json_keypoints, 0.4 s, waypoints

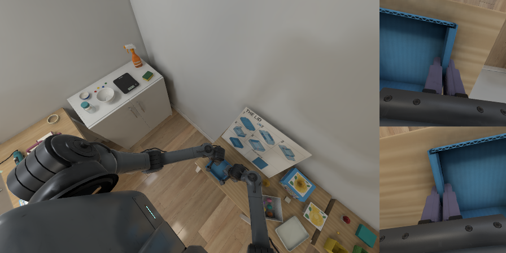R 415 -104 24, 0 0 -100, 0 100 0, 9. L 415 31 23, 0 0 -100, 0 100 0, 10. Base. Camera 202 42 936, 29 28 -92, 71 -71 0
{"right": {"points": [415.1, -103.8, 143.6, 415.3, -118.7, 23.7, 415.3, -89.8, 23.6]}, "left": {"points": [415.1, 30.5, 142.9, 414.7, 45.6, 22.9, 414.7, 15.5, 22.9]}, "base": [0.0, 0.0, 0.000]}

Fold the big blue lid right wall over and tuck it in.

{"right": {"points": [414.3, -103.0, 145.6, 414.5, -125.5, 25.7, 414.5, -81.5, 25.5]}, "left": {"points": [413.7, 30.4, 140.3, 413.3, 40.5, 20.3, 413.2, 20.5, 20.3]}, "base": [0.1, 0.0, 0.000]}
